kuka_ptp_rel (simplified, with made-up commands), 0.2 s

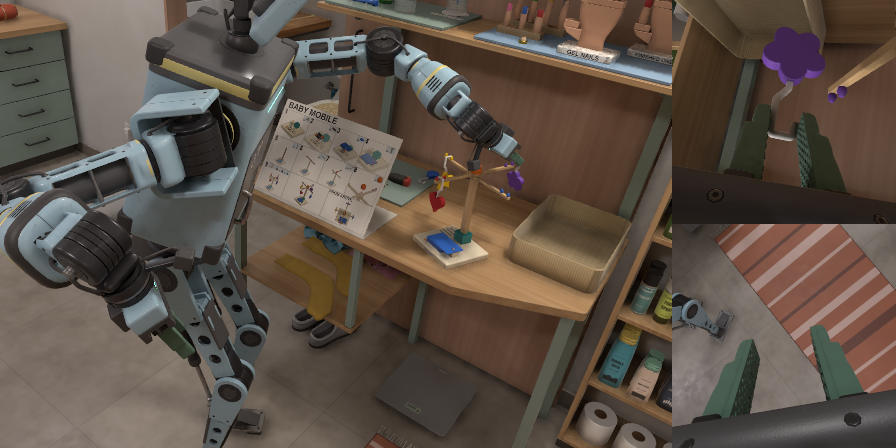R joints 118 140 -83 111 111 -94 121, 116 -609 286, 39 25 -89, 55 -83 1, 42. L joints 120 11 -122 64 -120 70 100, 724 193 290, 67 45 -59, -56 83 -2, 23. Torso joints 486. Base. Camera 368 -1223 900, -5 85 -53, 99 11 8

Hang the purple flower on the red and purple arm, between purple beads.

R: PTP_REL {A1 0.01, A2 0.03, A3 -0.02, A4 -0.06, A5 0.00, A6 -0.02, A7 -0.09}
L: PTP_REL {A1 -3.02, A2 -0.54, A3 3.49, A4 -9.43, A5 7.56, A6 -2.77, A7 -10.67}
L: GRIP(15.4)
